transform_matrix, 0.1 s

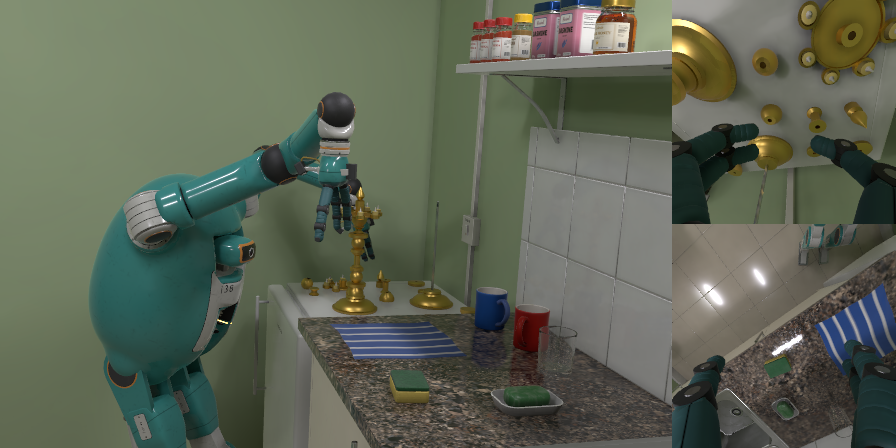R 510 -321 367, 0 0 -100, 0 100 0, 126, tips 0 -75 146, 12 74 147, -12 74 147. L 363 549 122, 33 1 -94, -19 98 -6, 50, tips 0 35 132, 12 -32 131, -12 -32 131. Base. Camera 982 -1772 633, -30 94 -17, 95 31 4
right matrix: -1.000 -0.001 0.001 0.510 -0.001 1.000 0.000 -0.321 -0.001 0.000 -1.000 0.367; gripper: 0.126; thumb: 0.000 -0.075 0.146; index: 0.012 0.074 0.147; middle: -0.012 0.074 0.147
left matrix: -0.925 -0.193 0.328 0.363 -0.201 0.979 0.009 0.549 -0.323 -0.058 -0.945 0.122; gripper: 0.050; thumb: 0.000 0.035 0.132; index: 0.012 -0.032 0.131; middle: -0.012 -0.032 0.131
base: 0.000 0.000 0.000

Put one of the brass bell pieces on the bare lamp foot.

left matrix: -0.936 -0.045 0.350 0.377 -0.062 0.997 -0.038 0.546 -0.347 -0.057 -0.936 0.105; gripper: 0.045; thumb: 0.000 0.032 0.134; index: 0.012 -0.028 0.130; middle: -0.012 -0.028 0.130
